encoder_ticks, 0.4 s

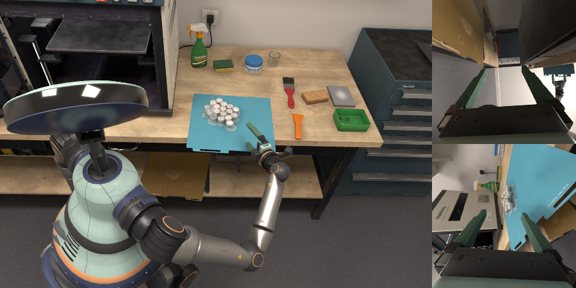R joints 45 33 -28 88 -79 54 42, 580 -86 587, 40 89 -20, -9 -18 -98, 80. L joints 3 40 -99 57 -101 -87 73, 251 278 167, 95 -31 -5, 4 -2 100, 80. Torso joints 114. Camera -155 -569 1488, 50 44 -74, 70 -71 5
2557,2425,1725,3045,1152,2663,2524,80,2078,2506,922,2692,902,1055,2877,80,114

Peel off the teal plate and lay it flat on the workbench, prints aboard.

2617,2378,1646,3029,1028,2597,2641,80,2078,2506,922,2692,902,1055,2877,80,114
